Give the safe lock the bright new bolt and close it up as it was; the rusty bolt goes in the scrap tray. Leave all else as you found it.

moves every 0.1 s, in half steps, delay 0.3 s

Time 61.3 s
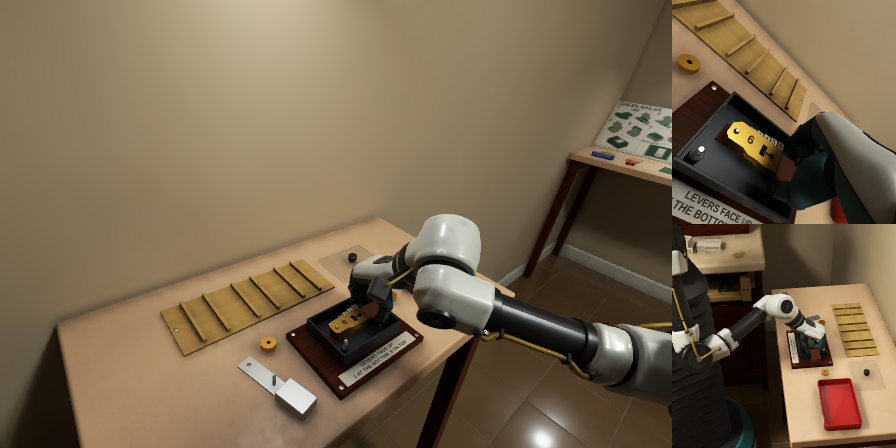C528 R525605365506599508437497577015t515529625i515573626m506544574r490540566l479539560e610573310

Rt506547473m500500497r500500497
R499496497t506545473i508452473m500500497r500500497l501500498
Rm500500497r500500497l500500498
Rt507543474m500500497r500500497l500500498
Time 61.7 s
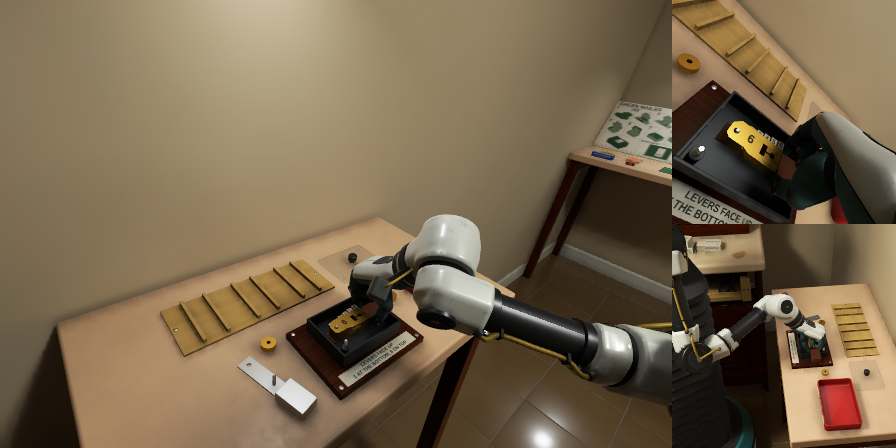C528 R525606365506599508437497577011t515532624i516571625m506544570r490540563l479539557e610573310

hold
Rt506542475m500500497r500501497l500501498
hold
hold
Rm500500498r499498508l500500499
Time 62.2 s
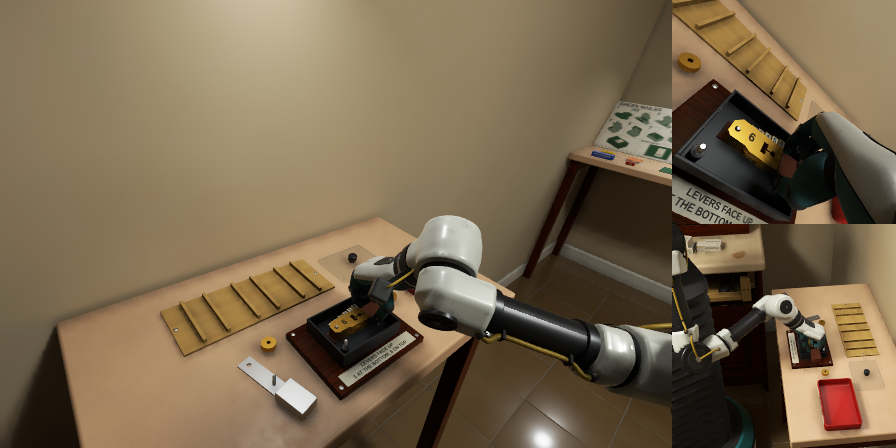C528 R525606364506599508437497577010t515533623i515573625m506544566r490540559l479540554e611573310

Rr499500510
Rr499500511
Rr500502511
Rr500501510
Rr500501509
